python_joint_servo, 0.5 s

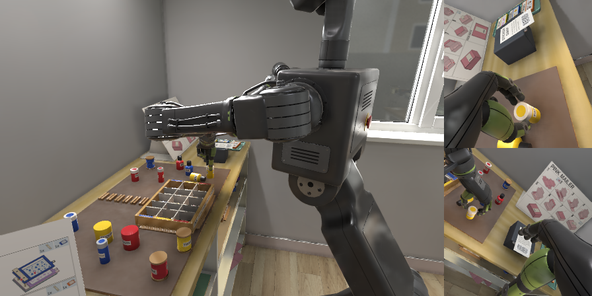R joints 52 83 -39 127 -97 68 -160, 402 -302 1050, -1 0 -100, 92 40 -1, 96, tips 15 -12 123, 21 106 124, 4 106 125, -13 107 122, -28 104 102. L joints 80 9 -103 85 55 -45 45, 494 -107 865, 0 0 -100, -69 72 0, 34, tips 15 -23 125, 24 -71 126, 6 -72 125, -10 -40 66, -22 -39 59. Torso joints 441. Base. Camera -159 684 1301, 56 -76 -33, -80 -60 0
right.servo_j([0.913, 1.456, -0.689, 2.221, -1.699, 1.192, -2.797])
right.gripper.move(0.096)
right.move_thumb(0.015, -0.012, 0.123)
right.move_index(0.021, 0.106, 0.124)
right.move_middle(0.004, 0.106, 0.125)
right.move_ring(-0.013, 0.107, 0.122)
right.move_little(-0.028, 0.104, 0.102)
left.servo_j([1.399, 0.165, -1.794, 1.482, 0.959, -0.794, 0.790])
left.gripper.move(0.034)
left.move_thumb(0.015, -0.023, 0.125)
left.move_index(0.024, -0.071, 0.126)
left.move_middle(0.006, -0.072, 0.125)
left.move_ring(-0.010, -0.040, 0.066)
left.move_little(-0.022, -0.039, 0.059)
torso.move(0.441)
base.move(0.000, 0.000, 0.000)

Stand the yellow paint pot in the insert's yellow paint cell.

right.servo_j([0.913, 1.455, -0.689, 2.220, -1.699, 1.193, -2.797])
left.servo_j([1.385, 0.161, -1.797, 1.470, 0.946, -0.784, 0.790])
left.gripper.move(0.011)
left.move_thumb(0.016, -0.034, 0.122)
left.move_index(0.023, -0.061, 0.124)
left.move_middle(0.006, -0.065, 0.124)
left.move_ring(-0.010, -0.040, 0.064)
left.move_little(-0.021, -0.039, 0.058)
